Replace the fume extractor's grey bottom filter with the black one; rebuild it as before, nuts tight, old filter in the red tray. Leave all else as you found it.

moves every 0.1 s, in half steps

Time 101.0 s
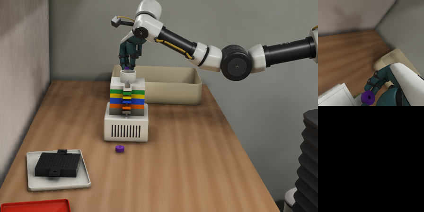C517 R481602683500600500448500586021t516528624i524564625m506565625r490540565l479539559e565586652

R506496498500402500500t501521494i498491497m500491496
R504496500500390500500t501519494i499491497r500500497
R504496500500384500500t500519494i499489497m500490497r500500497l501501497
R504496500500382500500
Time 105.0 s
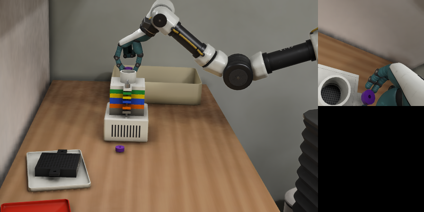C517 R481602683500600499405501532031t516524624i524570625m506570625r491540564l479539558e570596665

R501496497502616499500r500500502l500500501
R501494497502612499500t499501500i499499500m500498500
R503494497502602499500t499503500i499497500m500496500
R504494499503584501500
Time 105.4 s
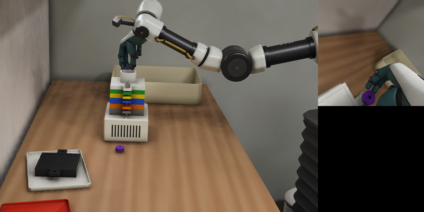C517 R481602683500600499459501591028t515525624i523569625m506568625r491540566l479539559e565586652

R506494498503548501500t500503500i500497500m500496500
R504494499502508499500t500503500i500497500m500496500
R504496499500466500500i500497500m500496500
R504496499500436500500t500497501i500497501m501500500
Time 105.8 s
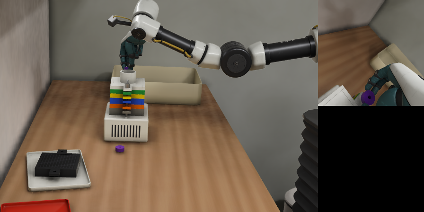C517 R481602683500600500458500591023t515528624i523566625m506565626r491540566l479539559e564583651

R504498499500414500500i500496501
R504498499500398500500t500506499i500499500m500496499r499500499
R504496499500388500500t501516496i499495498m499492497r500500497l500500497
R504496499500382500500t502522493i499492496m499489496r500500497l501500497
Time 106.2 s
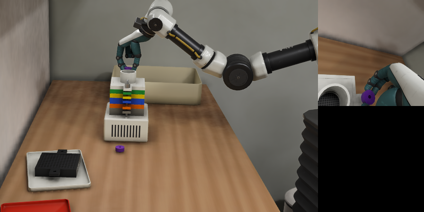C517 R481602683501600500410500543021t516529624i523565625m506564625r490540565l479539558e569595660

R504494499500382500500i499491497r500500497
R504494500500382500500t501520494i499490497m500489496r500500497l501501498
R503494501498392501500t500511497i499495499m500494498r500500499l500500499
R502494499498410501500t500501500i500499500m500499500r500500501l500500501
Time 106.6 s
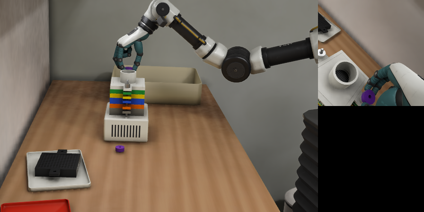C517 R481602683501600501405501468020t516529624i524564625m506564625r490540562l479540556e571592674

R504494499498436501500t500498500i500502500m500502500
R504494499498466501500t500496500i500504500m500504500l500500501
Ri500504500m500504500
hold
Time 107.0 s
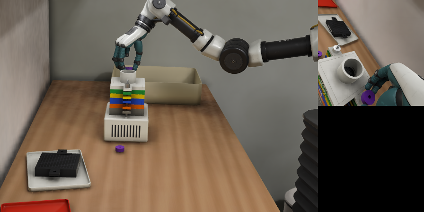C517 R481602684500600500415500448028t516525624i524569625m506568625r490540563l479539557e569585676

Rt499498500i500502500m500503500r500500501l500500501
R504496499501502502500r500500502l500500502
R504496499501510502500i500501500
R502496499502522499500i500501500
R504496499502548499500t500499500l500500501
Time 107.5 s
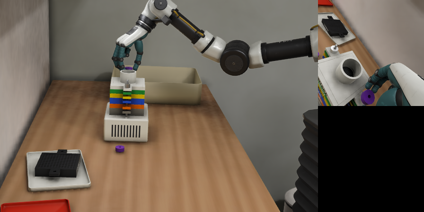C517 R481602684500600500411500454031t515524624i524570625m506570625r490540565l479539559e570587676

R503498497500578500500r500500501
R504498494500600500500
R502496495500610500500
R502496495500616500500
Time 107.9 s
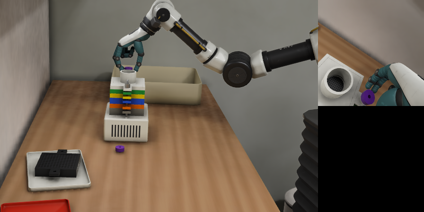C517 R481602683500600500401500513032t515523624i524570625m506570625r490540566l478539559e571596668

R501496497500618500500
R501496497502616499500
R501494497502612499500t500503500i500497500m500497500
R503496497502600499500t500504500i500496500m500495500
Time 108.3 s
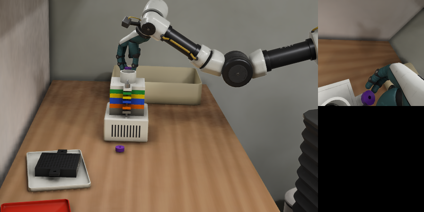C517 R481602683500600499440501580032t515523624i524570625m506570625r490540566l478539559e567590654

R504494499503580501500t500504500i500495500
R506494498502544499500t500504500i500495500m500495500
R504494499502504499500t500503500i500496500
R504496499500464500500t500504500m501500500
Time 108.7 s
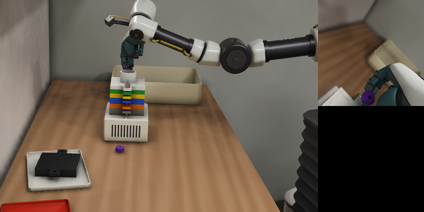C517 R481602683500600500471500596023t515528624i524565625m506566626r490540566l478539559e564580650

R504496499500434500500t500504499m500497498
R506496500500412500500t501512496i499494498m500493497r500500498l501500498
R504498500500396500500t501520494i498490497m499489496r500500497
R504496500500388500500t501519494l501500497
